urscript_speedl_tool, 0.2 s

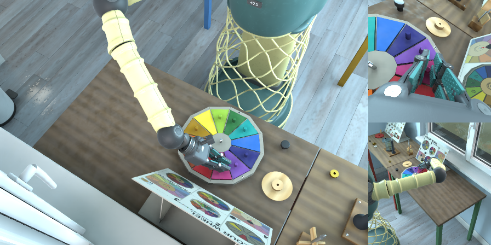R 93 1115 433, 75 63 -20, -22 -5 -98, 13. Camera 1977, -3 88 48, 100 4 0

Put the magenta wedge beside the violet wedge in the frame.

speedl(in_tool([-0.010, 0.006, 0.009, 0.09, -0.04, 0.10]), a=5)
rq_move(255)
